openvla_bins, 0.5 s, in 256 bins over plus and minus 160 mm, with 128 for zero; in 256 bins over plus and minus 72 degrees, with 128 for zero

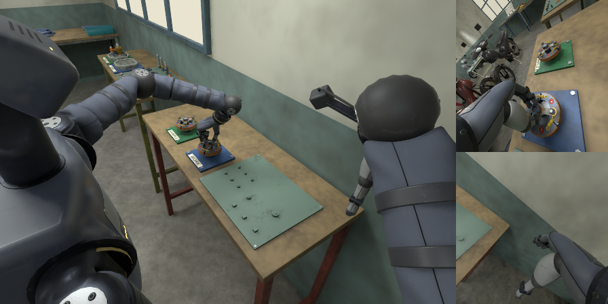R 249 73 432, 0 81 59, 83 -33 45, 96, tips 15 -12 123, 21 106 124, 4 106 125, -13 107 122, -28 104 102. L -80 -49 1057, -2 80 60, 90 27 -33, 18, tips 15 -29 124, 24 -63 126, 6 -62 125, -10 -40 62, -21 -39 56. Base. Camera 672, 0 -80 -60

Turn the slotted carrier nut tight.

128 128 128 128 128 128 255 128 128 128 128 128 128 128 128 128 128 128 128 128 128 128 128 128 129 128 214 192 9 128 128 128 128 129 127 128 127 128 128 127 125 127 128 126 128 128 128
